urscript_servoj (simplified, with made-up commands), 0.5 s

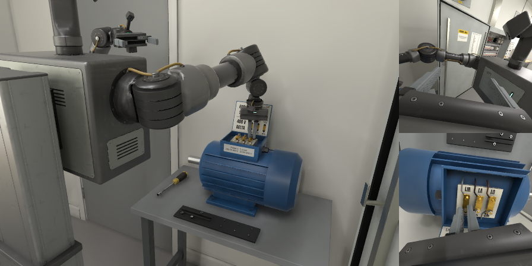R joints 101 12 -122 46 -75 28 100, 681 -266 302, 0 0 -100, -41 91 0, 9. L joints 72 29 -24 116 -58 44 -89, 370 61 673, -46 -89 -7, -88 46 -6, 110. Torso joints 779. Base. Camera -394 -632 701, 81 47 -33, 51 -86 2
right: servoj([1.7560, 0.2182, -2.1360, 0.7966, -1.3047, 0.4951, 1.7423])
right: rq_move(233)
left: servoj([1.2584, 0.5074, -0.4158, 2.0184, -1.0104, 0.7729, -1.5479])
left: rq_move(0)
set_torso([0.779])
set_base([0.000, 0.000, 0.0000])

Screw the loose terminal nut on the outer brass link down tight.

right: servoj([1.7326, 0.2250, -2.0533, 0.7673, -1.3637, 0.4301, 2.6826])
right: rq_move(199)
left: servoj([1.2585, 0.5072, -0.4155, 2.0193, -1.0101, 0.7724, -1.5469])
set_base([0.000, 0.000, -0.0001])
